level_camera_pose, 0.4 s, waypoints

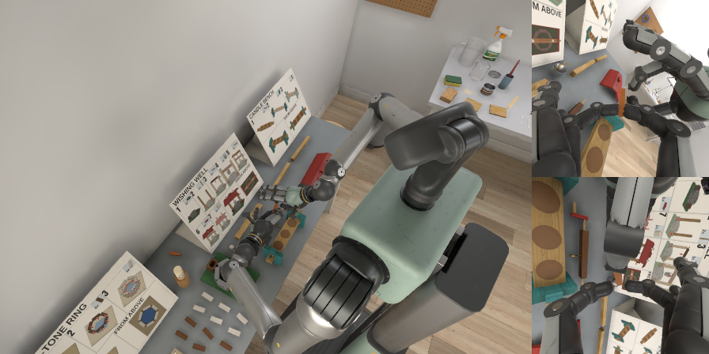R 61 1108 682, -63 74 22, -72 -67 18, 15, tips 0 -19 129, 23 81 143, 0 13 131, -23 81 143. L 50 1120 659, 47 16 87, 66 -72 -22, 2, tips 0 12 128, 23 -87 140, 0 -8 130, -23 -87 140. Base. Camera 1295, 1 81 59, 100 -1 0
R515777420437574522428433518015t500500500i500500500m500500500r500500500 L512780415547516587566428478002t500500500i500500500m500500500r500500500 B500500500

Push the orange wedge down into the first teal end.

R524772423437576515432437537030t500494501i500521487m500510500r500520487 L510779409549518585571435473000t500489494i500509504m500518488r500508504
